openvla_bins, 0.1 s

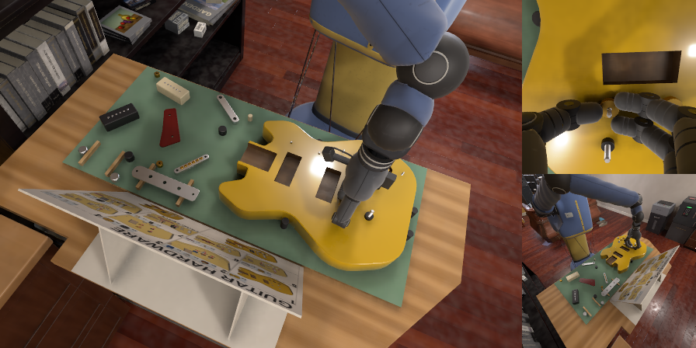R 180 66 749, -8 53 85, 47 -73 50, 11, tips 0 -19 159, 15 15 161, -15 13 161. Base. Camera 716, 8 -52 -85

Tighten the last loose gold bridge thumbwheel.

127 128 128 127 136 140 0 128 128 128 128 128 128 128 128 128 128 128 128
